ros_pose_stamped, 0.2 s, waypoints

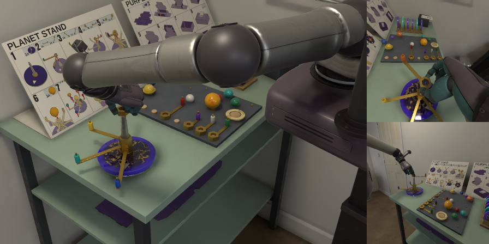R 479 292 167, 40 -12 -91, -28 -96 0, 12, tips 16 28 124, 17 66 125, 7 45 63, -10 43 56, -22 41 51. Base. Camera -308 833 764, 60 -57 -56, -69 -72 0
pose: {position: {x: 0.4790, y: 0.2923, z: 0.1673}, orientation: {x: 0.967, y: -0.137, z: 0.214, w: 0.032}}
gripper: {position: 0.0124}
thumb: {thumb_x: 0.0156, thumb_y: 0.0280, thumb_z: 0.1240}
index: {index_x: 0.0167, index_y: 0.0662, index_z: 0.1251}
middle: {middle_x: 0.0068, middle_y: 0.0446, middle_z: 0.0626}
ring: {ring_x: -0.0097, ring_y: 0.0431, ring_z: 0.0558}
little: {little_x: -0.0219, little_y: 0.0414, little_z: 0.0512}
base: {forward: 0.0000, left: 0.0000, turn_left: 0.000}

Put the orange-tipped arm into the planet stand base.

pose: {position: {x: 0.4791, y: 0.2930, z: 0.1194}, orientation: {x: 0.966, y: -0.140, z: 0.214, w: 0.032}}
gripper: {position: 0.0000}
thumb: {thumb_x: 0.0195, thumb_y: 0.0606, thumb_z: 0.1104}
index: {index_x: 0.0206, index_y: 0.0344, index_z: 0.1107}
middle: {middle_x: 0.0068, middle_y: 0.0447, middle_z: 0.0626}
ring: {ring_x: -0.0098, ring_y: 0.0425, ring_z: 0.0560}
little: {little_x: -0.0214, little_y: 0.0408, little_z: 0.0513}
base: {forward: 0.0000, left: -0.0001, turn_left: 0.000}
